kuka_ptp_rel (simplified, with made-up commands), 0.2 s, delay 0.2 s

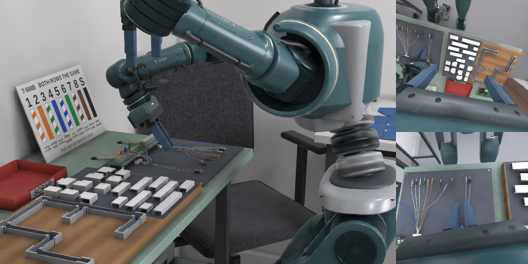R joints 81 9 -93 71 -70 103 -127, 397 -20 862, -54 -8 -84, -19 98 2, 11. L joints 132 50 -98 113 -56 101 -116, 354 200 1126, 0 0 -100, 0 100 0, 110. Torso joints 349. Base. Camera -212 1418 1376, 33 -90 -29, -94 -35 1

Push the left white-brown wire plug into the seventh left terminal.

R: PTP_REL {A1 -0.77, A2 -1.04, A3 -3.52, A4 -4.02, A5 7.07, A6 0.14, A7 0.70}
L: PTP_REL {A1 0.07, A2 -0.04, A3 0.04, A4 -0.10, A5 0.08, A6 0.09, A7 -0.01}
